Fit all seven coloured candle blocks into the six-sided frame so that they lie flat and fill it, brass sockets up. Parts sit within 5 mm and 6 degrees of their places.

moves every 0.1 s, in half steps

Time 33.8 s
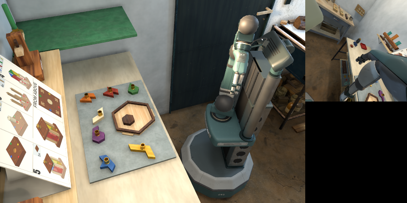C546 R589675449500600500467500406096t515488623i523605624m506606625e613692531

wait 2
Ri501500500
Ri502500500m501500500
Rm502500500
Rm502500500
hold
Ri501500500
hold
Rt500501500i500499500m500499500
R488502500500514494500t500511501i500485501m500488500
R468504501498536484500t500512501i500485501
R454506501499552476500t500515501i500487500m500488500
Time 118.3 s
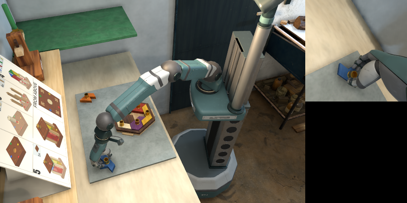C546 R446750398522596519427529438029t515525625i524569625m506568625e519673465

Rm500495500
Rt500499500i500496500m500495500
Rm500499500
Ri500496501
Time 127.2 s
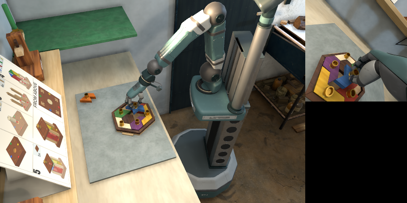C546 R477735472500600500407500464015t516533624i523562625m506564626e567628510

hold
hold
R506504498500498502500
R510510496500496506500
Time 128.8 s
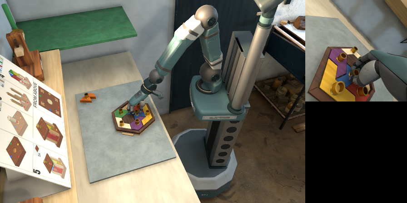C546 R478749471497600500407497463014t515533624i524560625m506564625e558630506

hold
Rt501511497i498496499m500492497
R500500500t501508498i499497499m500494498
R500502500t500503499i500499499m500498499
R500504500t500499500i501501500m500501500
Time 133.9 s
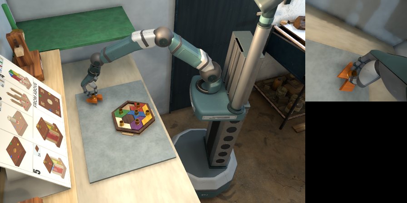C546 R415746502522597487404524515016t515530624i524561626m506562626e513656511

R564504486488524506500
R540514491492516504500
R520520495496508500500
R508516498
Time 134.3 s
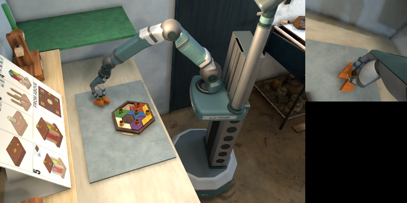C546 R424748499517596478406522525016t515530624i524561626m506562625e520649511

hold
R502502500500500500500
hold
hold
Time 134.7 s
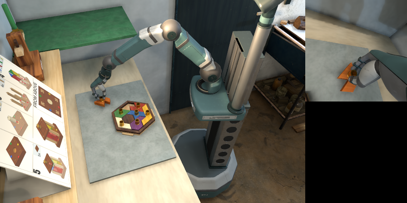C546 R424749499517596478406522526016t515530624i524561626m506561625e520649511

R500502500t500509498i499495498m500496498
R500504500t500503499i500498499m500499499
Rt500499500i500501500m500501500
R500498500t500497500i500503500m500503500
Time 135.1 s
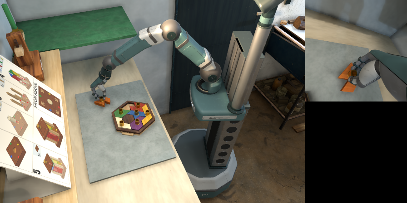C546 R424750499517596478406523526018t515529624i524562626m506562625e520650511

R500480500t500495500i500505500m500505500
R500464498502496504500t500494500i500509500m500508500
R502464496510480512500t500496500i500506500m500505500
R502474492517462521500t500499500
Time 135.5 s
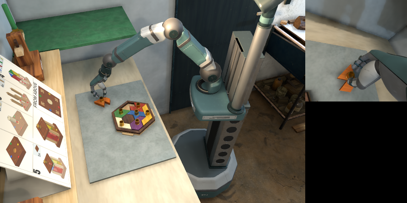C546 R424745499515597481404518521031t515523624i524570626m507569625e523647511

R504488490523454527500t500501500i499500500
R506494488525454529500
R504498492517470521500
R502500498508488508500
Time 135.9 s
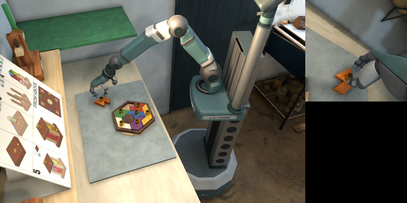C546 R425743498500600499400500493030t515524624i523570626m507569625e528644510

hold
hold
R500506502492512498500
R500512504486522498500
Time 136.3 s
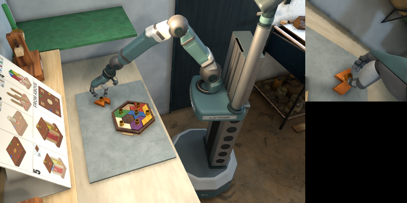C546 R425743498500600498400500495030t515524624i523570626m507569625e528644510

R500520506484524498500
R502526506486520498500
R502532504492512498500
R500532502
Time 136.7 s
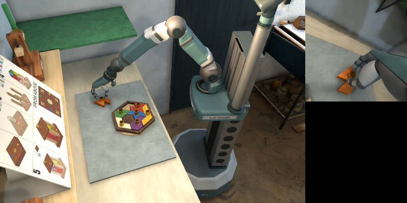C546 R425748499501599489400502509030t515524624i523570626m507569625e525645510

R500522500
hold
hold
hold
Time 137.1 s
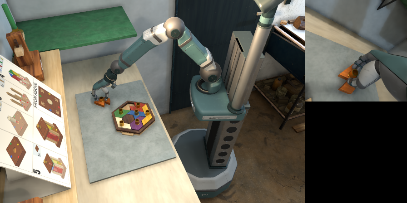C546 R425751499501599489400502509030t515524624i523570626m507569625e524646510

Rt500504500i500494500m500496500
hold
Rt500504500i500494499m500496500
Rt500503500i500494499m500495500
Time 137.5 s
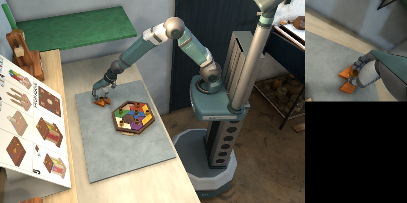C546 R425751499501599489400502509021t515528624i523563625m506565625e524646510

Rt500503500i500495500
Rt500503500m500495500
Rt500499500i500502500m500495500
Rt500502500i500498500m500499500
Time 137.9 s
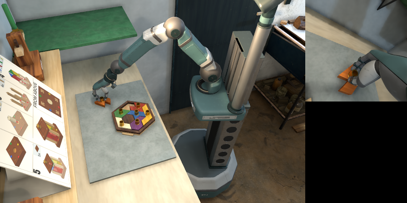C546 R425751499501599489400502509018t515528625i524562626m507561626e524646510

Rt500507499i500496499m500498499
Rt501511497i499494498m500498498
R500502498506490502500t500509498i499496499
R500502496518474503500t501509497m499497498
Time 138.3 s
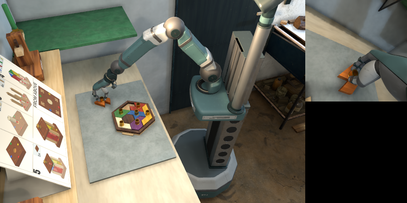C546 R425751499500600492400501504016t515530624i524561626m507561625e524646510

R504494496520470503500i499495499
R512478494512482502500
R530462491504492502500i499494498m500496499
R557454482500494500500
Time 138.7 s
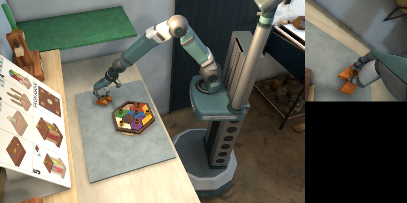C546 R429746497499600500400499492015t515530624i524560626m506561625e528643510

R583452472500494500500t500509498
R599454467500492500500t501511497i499494498m500496498
R607458465500490498500t501512497i499493498m500495498
R605464465500490498500
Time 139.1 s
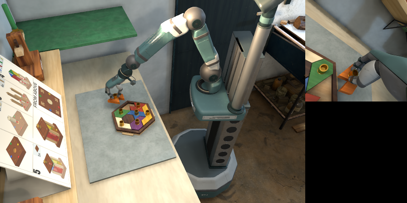C546 R449737491499600500401499486015t515530624i524560626m506561625e546634509

R591472469500490498500
R571478476500492498500
R544488483500494498500
R520500491
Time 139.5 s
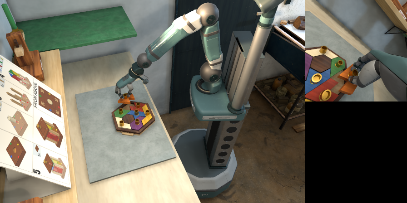C546 R462734487499600500402499480015t515530624i524560626m506561625e560630510

R504508496
R498508498
R500504498
hold
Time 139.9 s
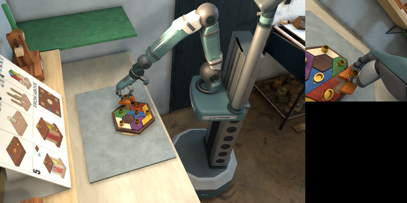C546 R462735487500600500402500480015t515530624i524560626m506561625e559630510

hold
hold
R498504502492510500500
R496510502486518500500
R498520502490514500500
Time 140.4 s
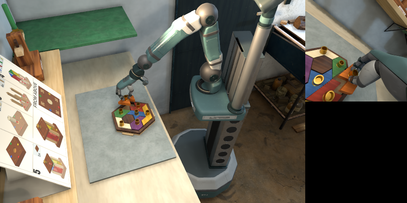C546 R462736486500600495401499487015t515530624i524560626m506561625e558630510

R500528500496506500500
R500532500
R500530500
R500522500
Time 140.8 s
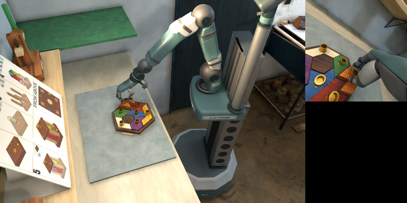C546 R462742486500600493401499489015t515530624i524560626m506561625e554631509

R500514500
R502512498
R504512498
R502514498
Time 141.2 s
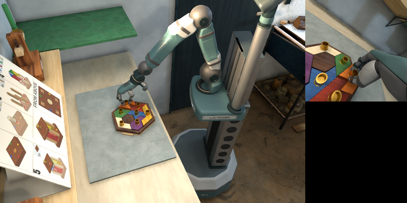C546 R462745486500600493401499489015t515530624i524560626m506561625e552632509

R502516500
R500516502
R498516502
hold
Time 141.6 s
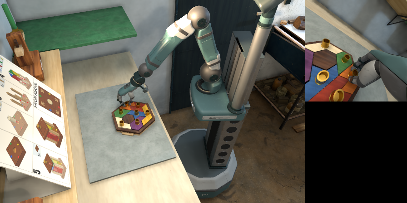C546 R462749486500600493401499489015t515530624i524560626m506561625e550632508

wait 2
R500502500
Rt501509498i499495498m500497499
R500504500t500503499i500498499m500499499
Rt500499500i500501500m500501500
R500504500t500497500i500503500m500503500
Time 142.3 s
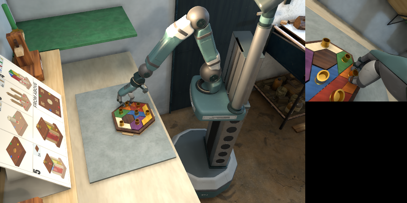C546 R462749486500600493401499489017t515529624i524560625m506562625e549633508

R500500500t500495500i500505500m500505500
R500484500t500483500i500517500m500518500
R502466502t500486500i500518500m500516500
R510444508502498500500t500491500i500513500
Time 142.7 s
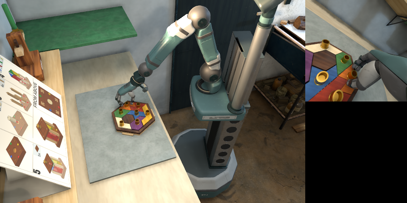C546 R462746486500600493401499489044t515516624i524575626m506576625e552632509

R518430515504496500500m500503500
R529420523506496500500
R535420527506496500500
R533430525506496498500
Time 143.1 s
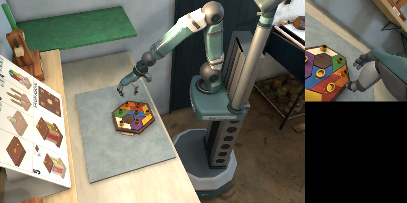C546 R467731491499600497401499487050t515514624i524580626m506579625e567628512

R527446521506496498500
R514468512
R506488506
hold
